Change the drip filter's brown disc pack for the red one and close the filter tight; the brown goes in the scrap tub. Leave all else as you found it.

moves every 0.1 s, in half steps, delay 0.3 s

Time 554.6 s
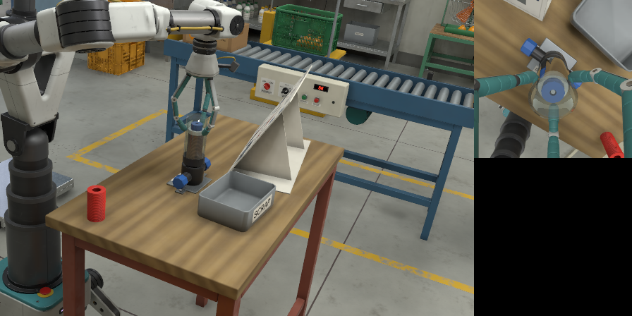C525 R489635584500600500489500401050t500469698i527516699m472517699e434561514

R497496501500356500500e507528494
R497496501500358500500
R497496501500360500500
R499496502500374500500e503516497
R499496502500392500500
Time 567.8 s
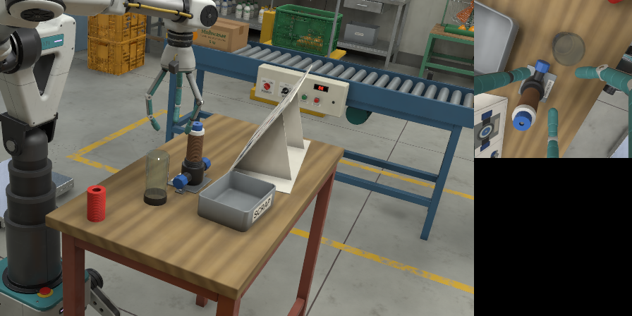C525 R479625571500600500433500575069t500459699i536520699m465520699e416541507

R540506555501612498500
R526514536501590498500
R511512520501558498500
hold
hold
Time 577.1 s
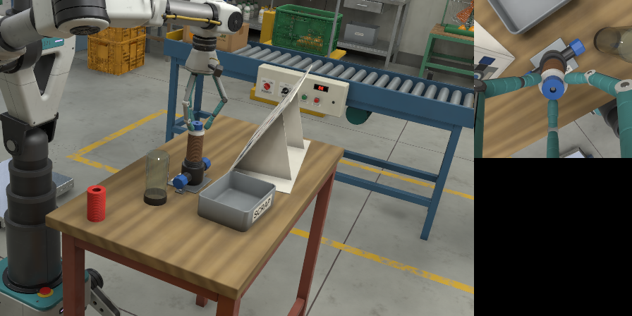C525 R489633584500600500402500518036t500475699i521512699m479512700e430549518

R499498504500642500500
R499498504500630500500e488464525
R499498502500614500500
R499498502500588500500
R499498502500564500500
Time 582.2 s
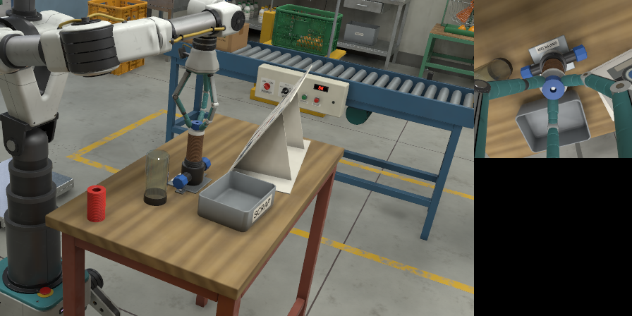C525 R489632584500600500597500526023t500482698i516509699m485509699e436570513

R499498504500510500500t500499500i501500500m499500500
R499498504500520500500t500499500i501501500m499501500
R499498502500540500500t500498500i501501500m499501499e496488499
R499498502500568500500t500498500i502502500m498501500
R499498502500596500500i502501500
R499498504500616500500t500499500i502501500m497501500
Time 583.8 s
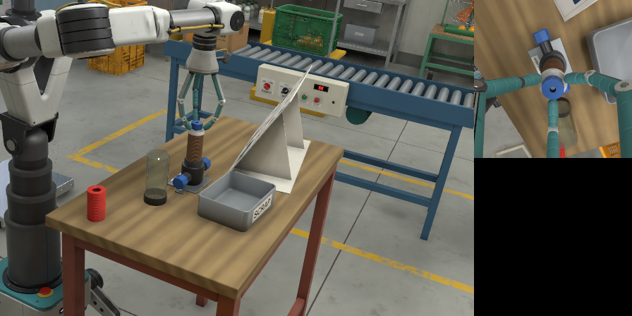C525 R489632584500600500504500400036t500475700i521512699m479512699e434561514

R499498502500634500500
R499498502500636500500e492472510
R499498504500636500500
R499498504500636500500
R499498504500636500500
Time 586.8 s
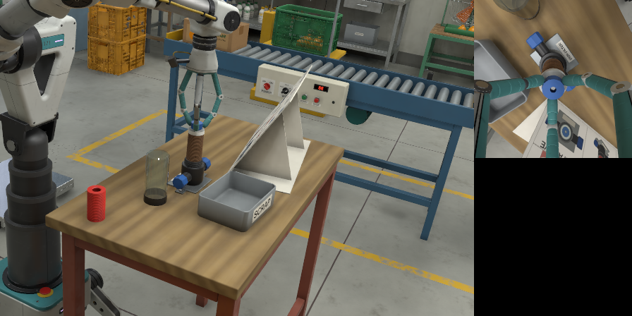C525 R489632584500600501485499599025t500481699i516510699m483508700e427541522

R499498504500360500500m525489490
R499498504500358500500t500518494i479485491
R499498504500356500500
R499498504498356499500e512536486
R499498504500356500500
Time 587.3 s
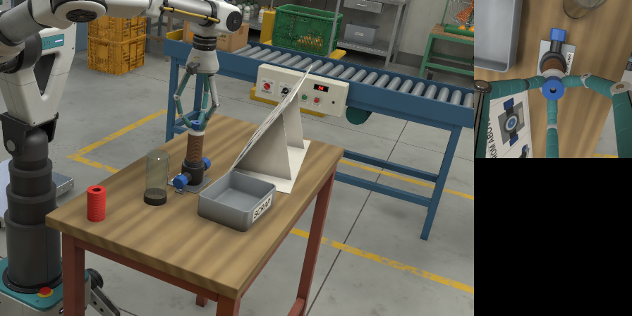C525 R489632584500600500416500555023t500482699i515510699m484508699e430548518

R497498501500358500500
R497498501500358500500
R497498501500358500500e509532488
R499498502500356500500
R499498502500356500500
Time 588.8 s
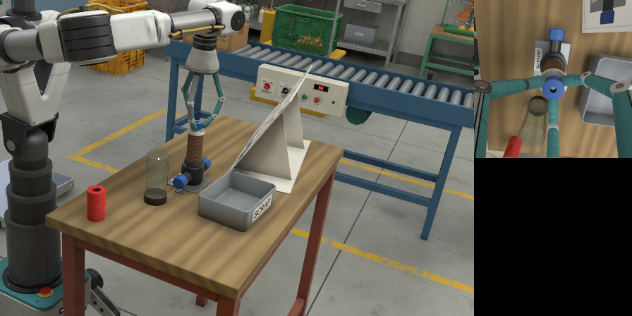C525 R489632584500600500581500441023t500482699i516509699m485509699e435567513

R499498504500420500500i484490494
R499498504500444500500
R499498504500468500500
hold
hold
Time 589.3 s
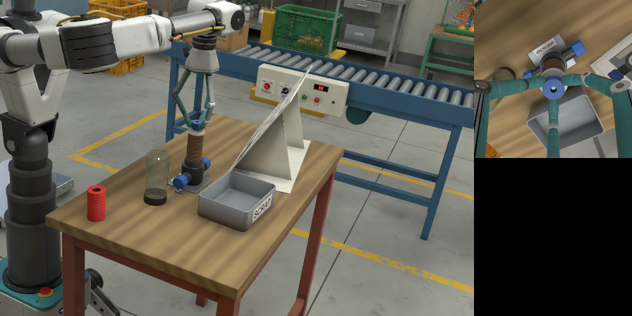C525 R489632584500600500599500516024t500482699i517509699m485510699e436570513

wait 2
Rt500506498i492494497m508496497
R501498503500504500500t500499500i500500501m501500500
R501498503500514500500i501500500m499501500
R499498502500530500500t500499500i501501500m499501500
R499498504500556500500t500499500i501501500m498501500
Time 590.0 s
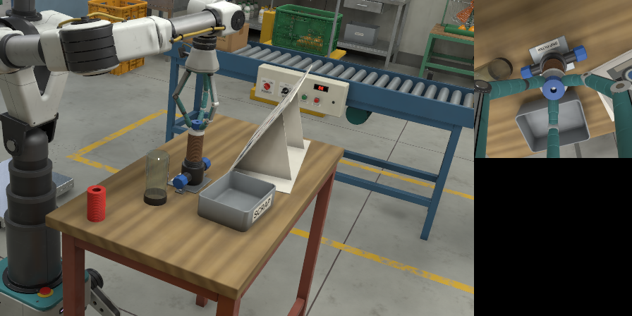C525 R489632584500600500597500525026t500481699i518510700m483510699e436570513

R499498504500582500500t500498500i502502500m498501500
R499498504500606500500t500497500i502502500m498501500
R499498504500622500500e494482500
R499498504500632500500m498501500
R499498502500636500500t500499500i501500500
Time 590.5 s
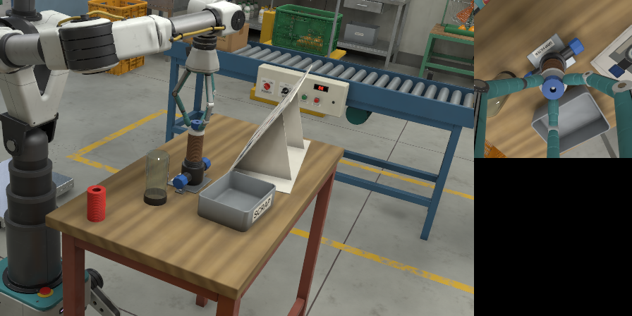C525 R489632584500600500599500483032t500478699i520512699m481512699e436569513

R499498502500636500500
R499500502500636500500e491476501
R499498502500636500500t500499500m499500500
R499498504500636500500
R499498504500636500500
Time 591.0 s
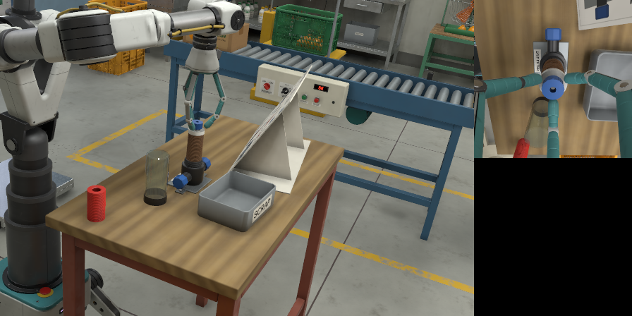C525 R489632584500600500534500406036t500476699i521512700m479513699e435564514

R499498504500636500500
R499498504500634500500e490472504
R499498504500634500500
R499498504500636500500
R499498502500636500500
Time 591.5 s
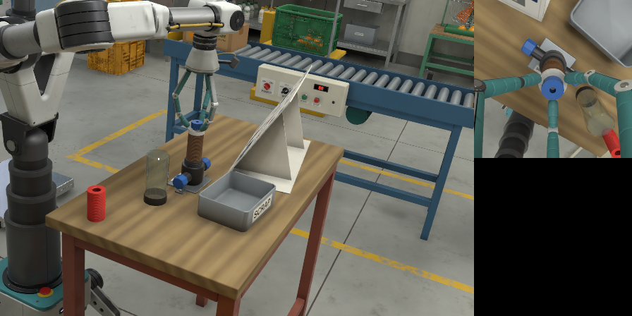C525 R489632584500600500449500414037t500475699i521512700m478512699e433559515

R499498502500636500500
R499498502500636500500e489468511
R499498504500636500500
R499498504500636500500
R499498504500636500500
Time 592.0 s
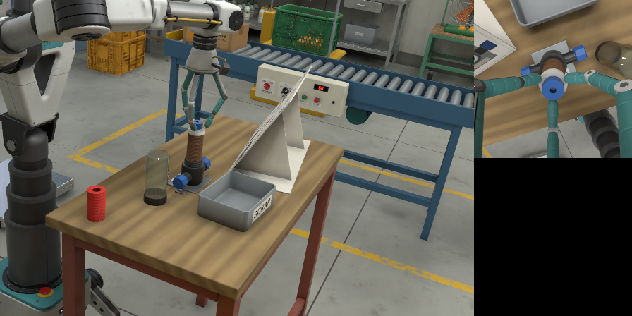C525 R489632584500600500400500494037t500475699i521512700m478512699e431552517

R499498502500636500500
R499498502500636500500e486464518
R499498502500634500500
R499498502500624500500
R499498502500612500500
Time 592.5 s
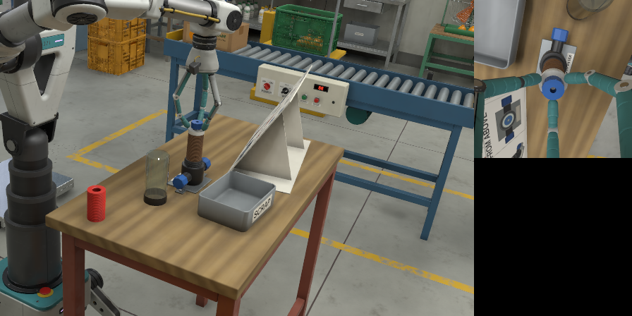C525 R489632584500600500439500580037t500475699i521512700m478513699e428545520

R499498502500588500500
R499498504500564500500
R499498504500536500500
R499498502500518500500
R499498502
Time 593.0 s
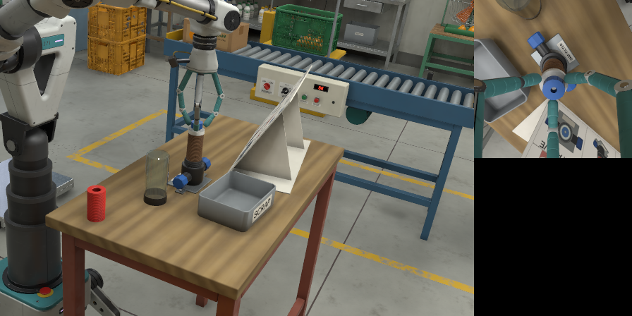C525 R489632584500600500510500600037t500475699i521512700m478513699e426539524

hold
hold
R499498504500498500500t500502500i497499500m502499500
R499498504500494500500t500504500i495498500m504498500
R499498504500488500500
R499498502500480500500t500504500i496497500m504498500
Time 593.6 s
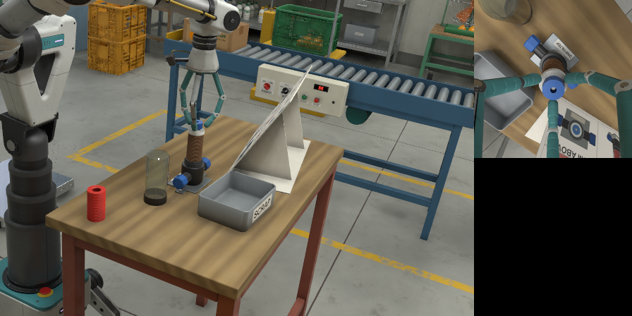C525 R489632584500600500518500598036t500475699i521512700m479512699e426538524

R499498502500462500500t500504500i496497500m504498500
R499498502500440500500i500499500
R499500502500414500500i495496498m504498499
R499500502500392500500t500509497i485490494m514492495e513530484
R499498502498374499500t500513495i482488492m518491493
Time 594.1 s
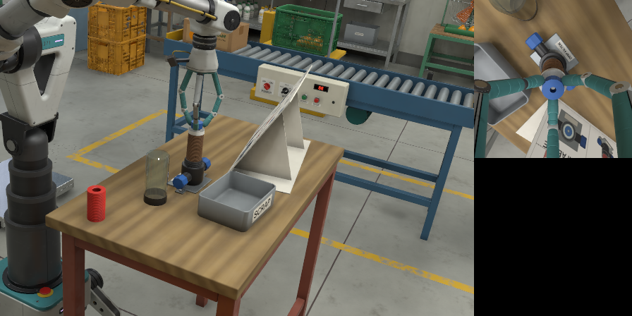C525 R489632584500600500498500600026t500481699i517511700m483510700e426540523

R499498502498364499500i483489493
R499498504500360500500
R499498504500358500500t500511497
R499498504500358500500i484488494
R499496504498358499500e510534485
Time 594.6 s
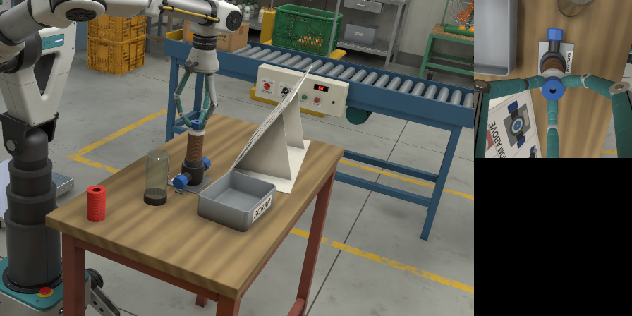C525 R489632584500600500422500562024t500482698i515510699m483509699e429547519

R499498504500358500500
R499498502500356500500
R499498502500356500500
R499498502500356500500e507530488
R499498504500358500500
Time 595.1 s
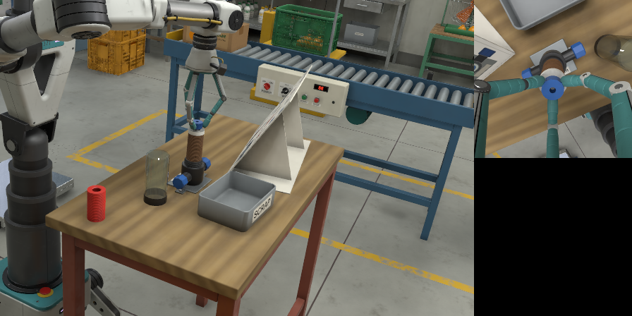C525 R489632584500600500406500466024t500481699i515509699m484509699e432555516

R499498504500358500500
R499498504500356500500
R499498504500356500500
R499498504500356500500e509528495
R499498504500358500500
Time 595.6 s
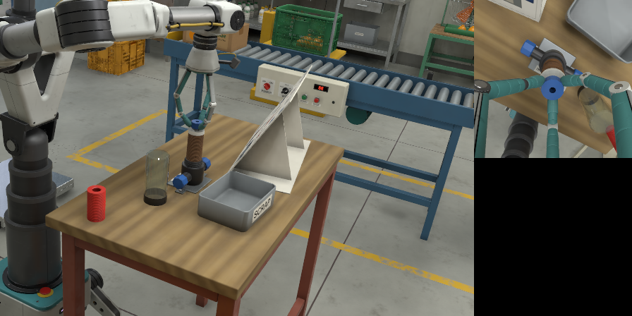C525 R489632584500600500481500402024t500481699i516509699m484509699e434561514

R499498504500358500500
R499498504500358500500
R499498502500356500500t500513496i481490493m517491494e504520495
R499498502500358500500t500515495i479489491m519490492
R499496502500374500500t500517494i476487490m522488491
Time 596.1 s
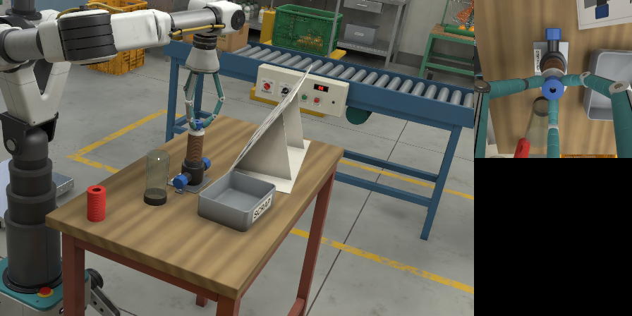C525 R489632584500600500581500441024t500481699i516508699m484509699e435566514

R499494502500392500500t500517494i475486489m523487490
R499492504500420500500m523487491
R499492504500444500500
R499494504500468500500t500513496i479488492m519489493
Rt500510497i482490493m516491494
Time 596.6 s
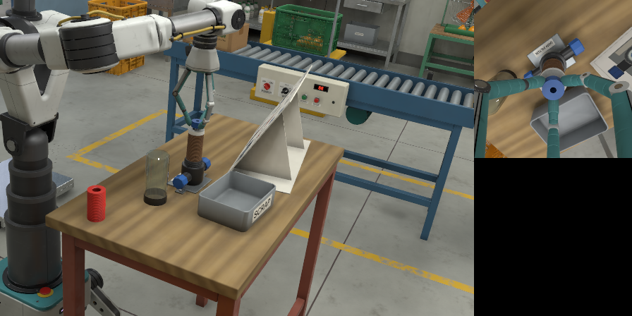C525 R489631584500600500599500517023t500482698i516509699m485510699e436569513

hold
Rt500511497
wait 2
R495484502t500510497i483491494m515492495
R486472503i484492494m514492495
R455472506
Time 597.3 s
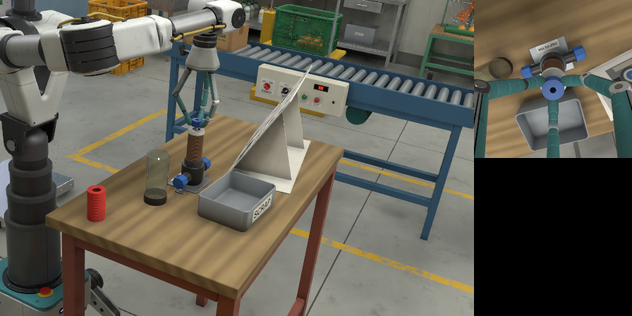C525 R489631584500600500596500527024t500482698i516509699m484509699e436570513

R422488507t500509498i485492495m513493496
R394516507e471504454
R383540507e468512451
R385566508i486492495
R394584507
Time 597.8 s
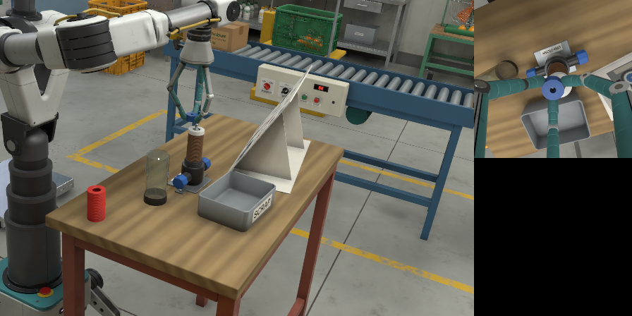C525 R481628585500600500596500527024t500481698i515509699m484509699e433568509

R409602507t500510497i484491494m515492495
R422612506t500509498i486492495m513493496
R437622507
R452626507i486493495e501564487
R468620504
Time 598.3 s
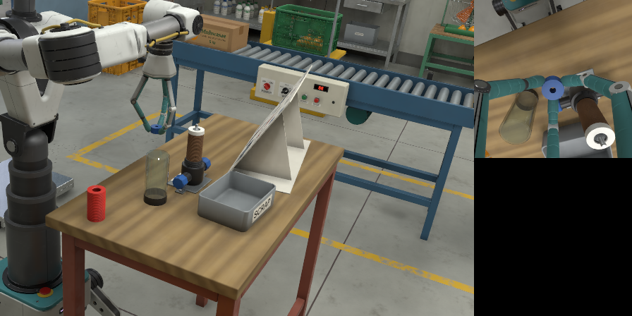C525 R459643585501600500596499527024t500481699i515509699m484509699e430576501

R481606503
R490582504m513493495
R497554503
R497528503
R499510502
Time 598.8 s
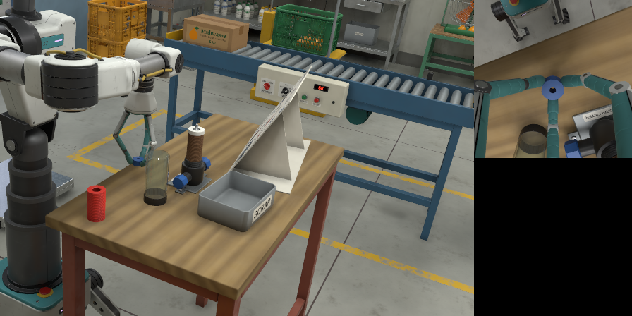C525 R451668586500600500596500527024t500481699i515510699m484509699e430588500

hold
hold
hold
hold
Rt500506498i490494497m510495497
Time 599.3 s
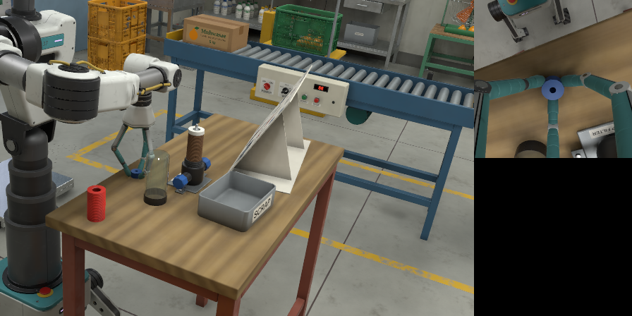C525 R451674586500600500596500527024t500481699i515510699m484509699e431590500

R499498504500504500500t500502499i497498499m503498499
Rt500499500i500501500m499500500
R499498504500506500500t500499500i501501500m499501500
R499494502498506499500t500498500i501501500m499501500
R499490502498506499500t500498500i502501500m498501500
R499476502t500495500i506503500m495503500
R501456503500502500500t500489500i510505499m491505500
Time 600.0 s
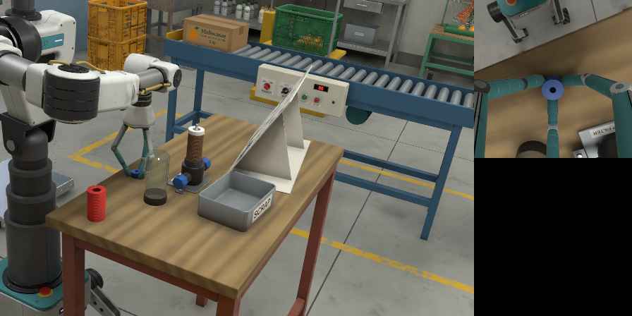C525 R451674586500600500597500524028t500479699i517511700m482510699e431590500

R507424503500502500500t500489500i510505499m491505500
R516394502i506503500
R530376501500502500500m497502500
R543368500e491430505
R558370500
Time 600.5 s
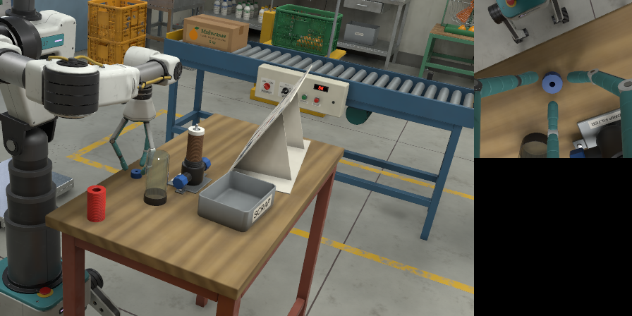C525 R451665586500600500598500522051t500467699i528516699m472516699e430584500

R569374500500502500500
R580380500
R589388499
R600400499
R608418498498502499500
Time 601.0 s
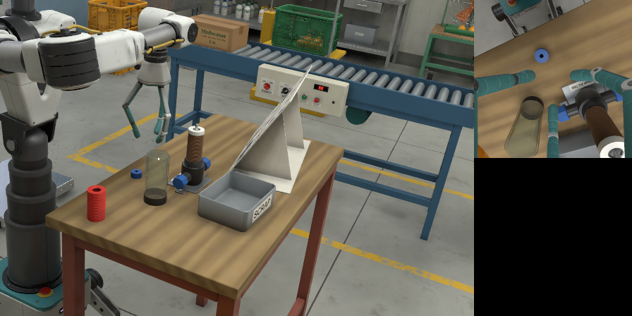C525 R464636585500600500598500520054t500466699i529517700m471517699e430571504

R601456500
R587498498
R556540499e517520516
R530566501501502498500e509528499
R510570502e506534491
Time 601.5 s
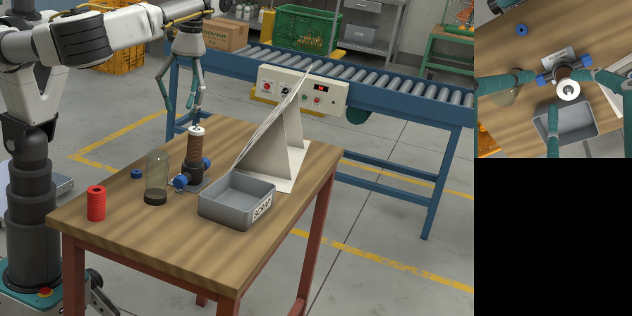C525 R483622585499600500598501519054t500466699i529517700m471517699e435566513

R501562503e506534491
R499540504e503526493
Re501512496
R497506503
hold
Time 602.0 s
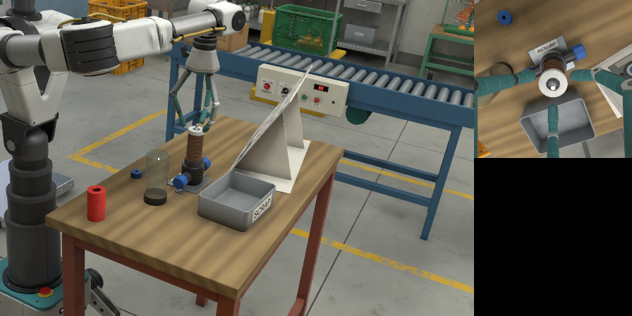C525 R489634584500600500598500519054t500466699i529517700m471517699e437572513

hold
hold
Rt500504500i496497500m504498500
hold
Rt500504500i495498500m504498500
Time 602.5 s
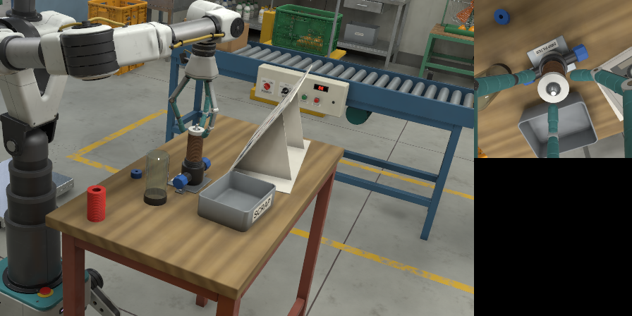C525 R489636584500600500598500519054t500466699i529517700m471517699e437572512

Rt500504500i495498500m504497500
Rt500504500i495498500m504497500
Rt500504500i496497500m504498500
Rt500504501i500499500m500501500
Rt500503499i495497498m505497498
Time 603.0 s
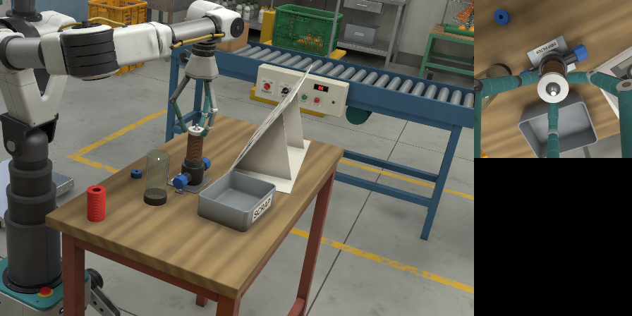C525 R489636584500600501598500519040t500473699i522513700m477513700e437572512

Rt500507498i488493496m512493497
Rt500512496i481489493m518489494
R499488502i482490494
R499468502
R496444505
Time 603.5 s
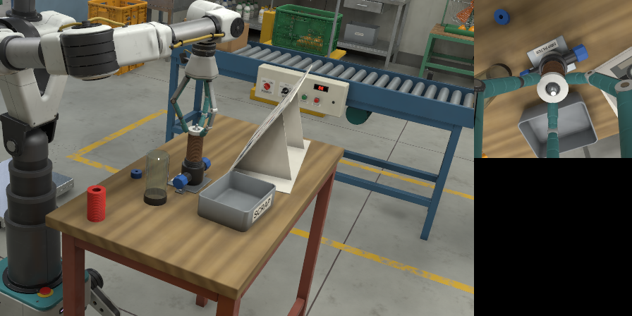C525 R489636584500600501598500519037t500475699i521512699m478512699e437572512

R489426511m518491495
R471434523
R445462540
R423504553
R411544561
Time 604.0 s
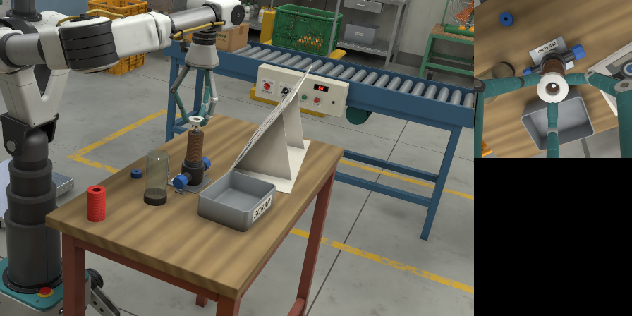C525 R487626585500600501598500519036t500475699i521512699m478512699e436567514

R409574560
R415594556e512532503
R423606551e516538509
R431614548e519546512
R441622541e521558513
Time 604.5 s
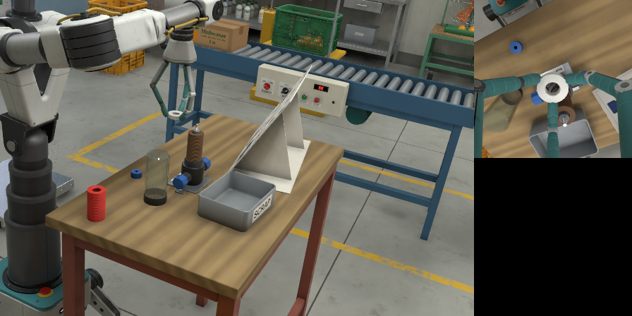C525 R470635596501600500598499519036t500475699i521512699m478512699e437569514

R450628534e521568513
R464624524
R477614514
R488590508500500500500
R494564504
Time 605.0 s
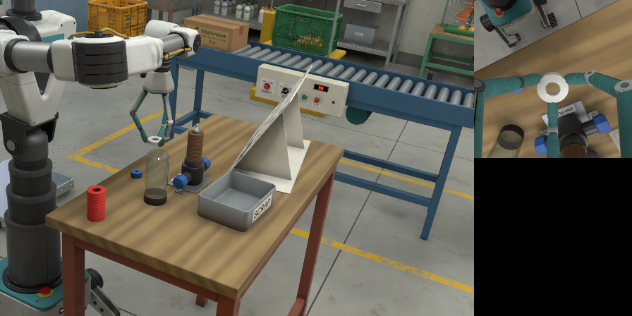C525 R458660604500600500598500519036t500475699i521512699m478512699e441580517

R497538503
R499518504
hold
hold
R499500502500502500500t500509497i487493496m513493496
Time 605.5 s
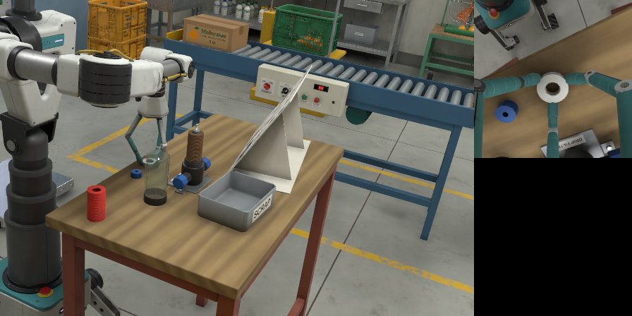C525 R457674605500600500598500519036t500475699i521512699m478512699e443588518

R499500502500504500500t500503499i496498499m505498499
R499500502500506500500t500499500i501500500m499500500
R499500502500506500500t500499500i501501500m499501500
R501496503500506500500t500498500i501501500m498501500
R501492503500506500500t500498500i502501500m498501500
R499478502t500495500i506504500m494503500
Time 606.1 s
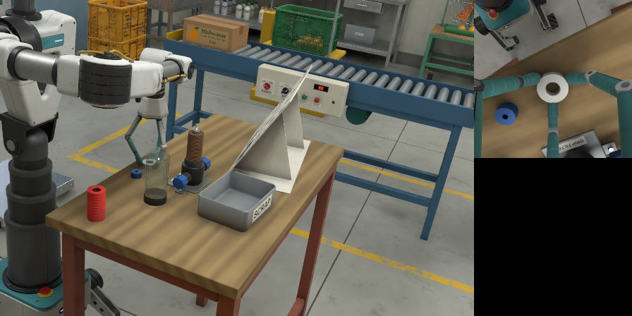C525 R457674605500600500599500516039t500473699i522513699m477513699e443588518

R499462502t500494500i506504500m494503500
R500434500
R505410498t500498501
R516388493
R525378486i501500500
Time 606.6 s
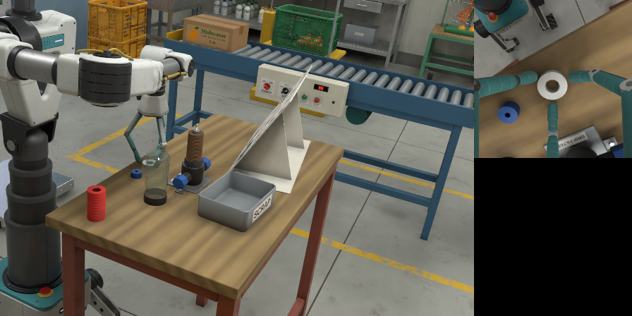C525 R457670605500600500599500513053t500467699i528517699m471516699e442585518

R539376477e479436487
R549378470
R561384462
R567390458
R578400451
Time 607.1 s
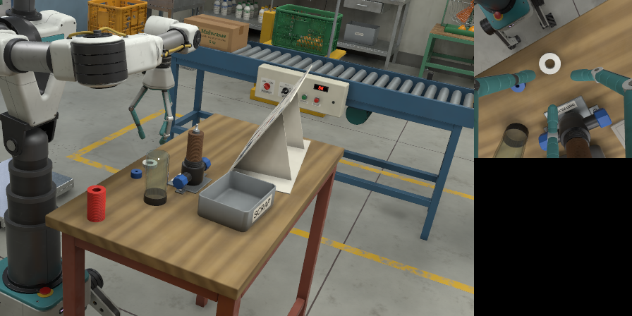C525 R462647602500600500599500513055t500466700i530517699m470517699e439573516

R584412445
R588440443
R584470445
R566508460
R543540474
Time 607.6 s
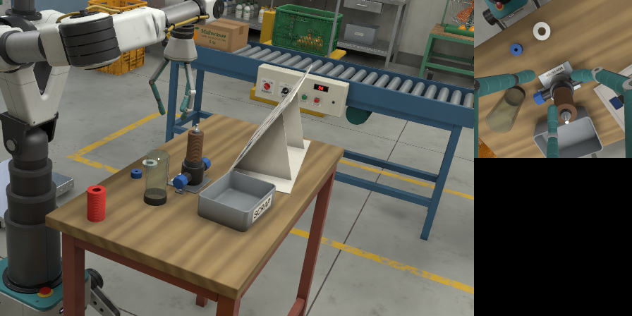C525 R479625590500600501599500513055t500466700i530517699m470517699e436566514

R522564489
R508574497e506534491
R500572500
R499558502
R497536503
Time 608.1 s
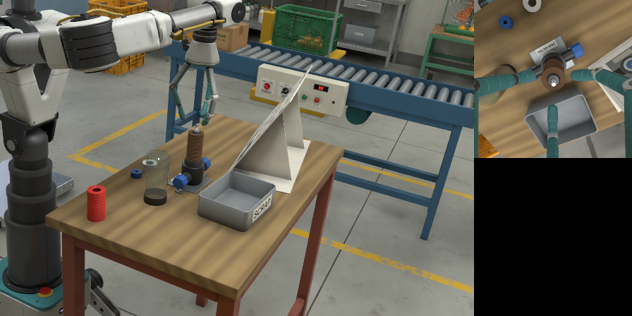C525 R489631584500600500599500513055t500466700i530517699m470517699e437571513

R499516504
R499504504
hold
hold
hold
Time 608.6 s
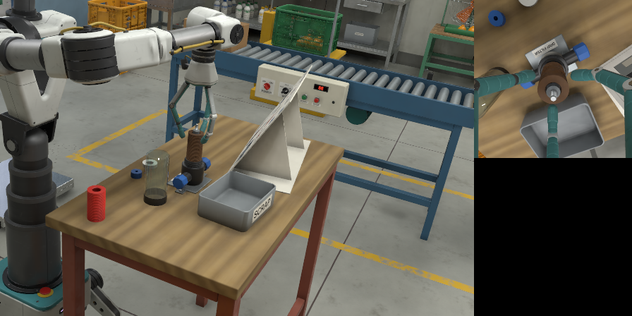C525 R489640584500600500599500513055t500466700i530517699m470517699e437574512

Rt500505500i496498500m504498500
hold
Rt500505500
Rt500505500i496498500m504498500
Rt500505500
Rt500505500i497498500m504498500
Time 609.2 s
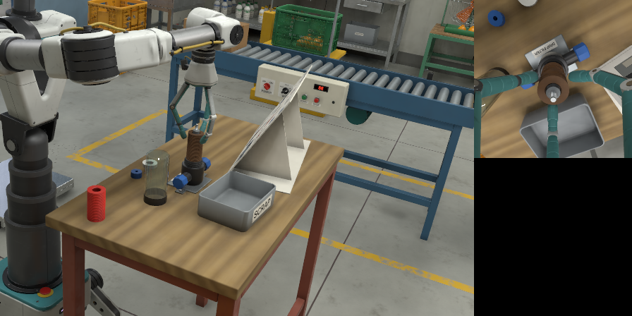C525 R489640584500600500599500513046t500472700i526515699m474515699e437574512

Rt500501500i497498501m504498501
Ri501500500
Rt500507498i493496498m506496498
Rt500514496i485492495m514492495
Ri485492495
hold
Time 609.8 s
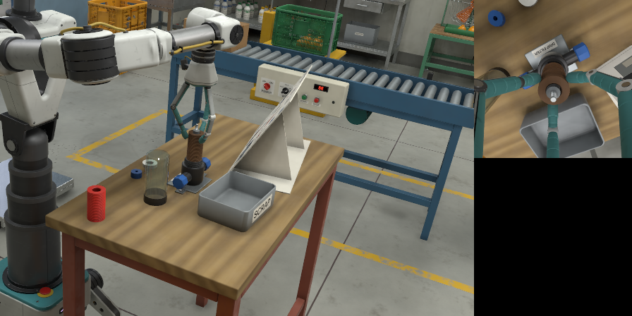C525 R489640584500600500599500513039t500475700i524513699m478513700e437574512

R500488504500502500500i486491496m514493496
R501470503m515493495
R501446503500504500500t500512497i485491496
R499426504500508500500t500514496i484490495m516492494
R499414504500510500500t500515496i481489494m518491494
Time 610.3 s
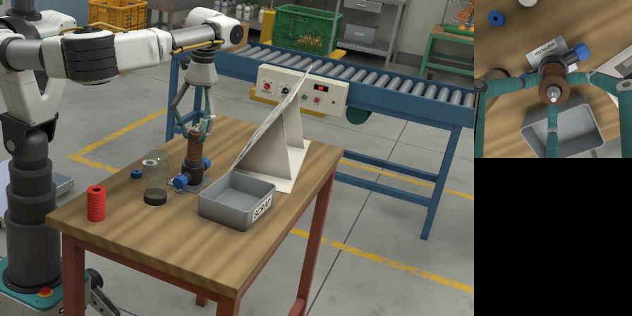C525 R489639584500600500599500513036t500477699i522513699m478512699e437574512

R500410504500512500500t500517495i479489493m519490493
R500408504500512500500t500516495
R499408504500514500500i479488493
R504416495498514499500t500515496m520490493
R513430484498514499500
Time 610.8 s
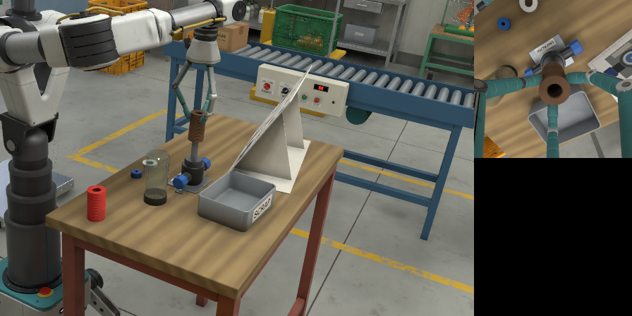C525 R489623584500600501600500506036t500478699i522513699m479512699e436566514

R531460461498514499500
R551494437500514500500e492498488
R565528418500514500500e497518481
R571552410500514500500
R570568412500514500500
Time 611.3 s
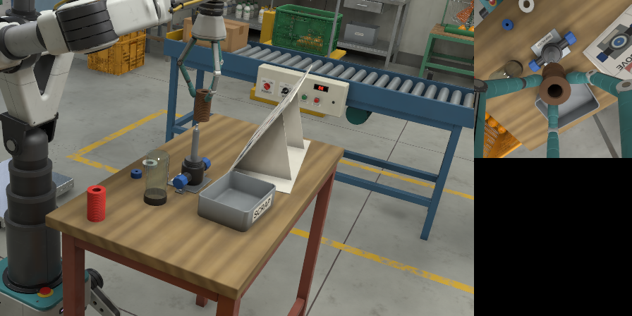C525 R493611579500600500600500496036t500478699i523513699m479512699e434560516

R567578415498514499500
R562586421498514499500
R554590429498514499500
R543586446499512497500
R528574464499510497500
